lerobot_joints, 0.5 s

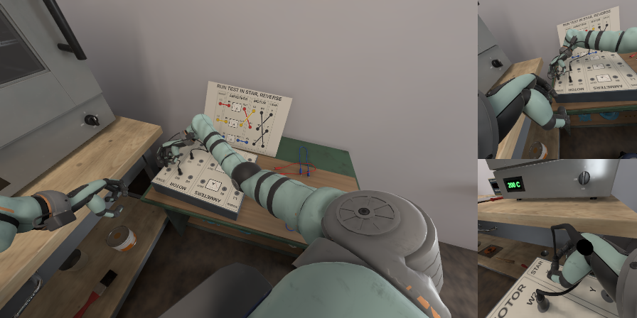R joints 59 11 10 45 97 -106 12, 594 -78 119, -49 56 -67, 76 65 0, 2, tips 14 29 90, 15 50 92, 5 38 52. L joints 46 42 -29 126 85 -91 79, 430 48 225, -20 -43 -88, -91 42 0, 11, tips 14 -22 90, 14 -57 92, 6 -36 62. Torso joints 218. Base. Head -36 41. Camera 143 -49 613, 50 -44 -75, -57 -81 9
{"right_j1.pos": 58.8, "right_j2.pos": 11.2, "right_j3.pos": 9.7, "right_j4.pos": 44.9, "right_j5.pos": 96.7, "right_j6.pos": -105.9, "right_j7.pos": 11.9, "right_grip.pos": 2, "right_thumb_x.pos": 14.2, "right_thumb_y.pos": 29.3, "right_thumb_z.pos": 90.2, "right_index_x.pos": 15.0, "right_index_y.pos": 49.6, "right_index_z.pos": 92.3, "right_middle_x.pos": 5.3, "right_middle_y.pos": 38.0, "right_middle_z.pos": 52.4, "left_j1.pos": 45.5, "left_j2.pos": 42.1, "left_j3.pos": -29.2, "left_j4.pos": 126.5, "left_j5.pos": 84.7, "left_j6.pos": -90.7, "left_j7.pos": 79.1, "left_grip.pos": 14, "left_thumb_x.pos": 14.1, "left_thumb_y.pos": -22.5, "left_thumb_z.pos": 90.3, "left_index_x.pos": 14.3, "left_index_y.pos": -56.5, "left_index_z.pos": 91.5, "left_middle_x.pos": 5.5, "left_middle_y.pos": -36.5, "left_middle_z.pos": 62.5, "t1.pos": 217.7, "forward.pos": 0.0, "left.pos": 0.0, "turn_left.pos": 0.0, "pan.pos": -35.5, "tilt.pos": 41.2}

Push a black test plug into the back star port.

{"right_j1.pos": 59.1, "right_j2.pos": 11.2, "right_j3.pos": 9.6, "right_j4.pos": 42.2, "right_j5.pos": 95.6, "right_j6.pos": -104.6, "right_j7.pos": 9.6, "right_grip.pos": 0, "right_thumb_x.pos": 14.2, "right_thumb_y.pos": 33.6, "right_thumb_z.pos": 88.3, "right_index_x.pos": 15.7, "right_index_y.pos": 44.6, "right_index_z.pos": 90.0, "right_middle_x.pos": 5.3, "right_middle_y.pos": 38.0, "right_middle_z.pos": 52.3, "left_j1.pos": 45.5, "left_j2.pos": 42.1, "left_j3.pos": -29.2, "left_j4.pos": 126.5, "left_j5.pos": 84.7, "left_j6.pos": -90.7, "left_j7.pos": 79.1, "left_grip.pos": 14, "left_thumb_x.pos": 14.5, "left_thumb_y.pos": -22.1, "left_thumb_z.pos": 90.0, "left_index_x.pos": 13.9, "left_index_y.pos": -56.4, "left_index_z.pos": 91.5, "left_middle_x.pos": 5.5, "left_middle_y.pos": -36.5, "left_middle_z.pos": 62.6, "t1.pos": 217.7, "forward.pos": 0.0, "left.pos": 0.0, "turn_left.pos": 0.0, "pan.pos": -35.5, "tilt.pos": 41.1}
